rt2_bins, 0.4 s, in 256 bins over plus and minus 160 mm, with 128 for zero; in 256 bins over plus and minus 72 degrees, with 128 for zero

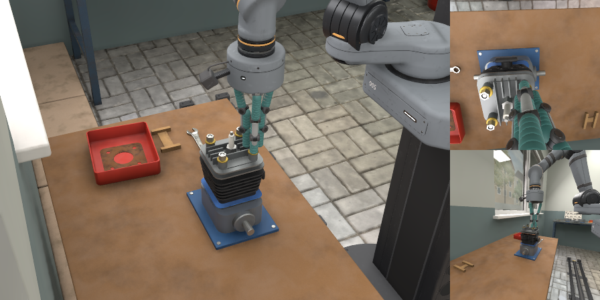R 478 52 199, 0 0 -100, -65 76 0, 12. Base. Camera 863 844 852, -30 -74 -61, -92 38 0

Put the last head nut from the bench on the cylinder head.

0 128 128 128 128 128 128 211 128 128 128
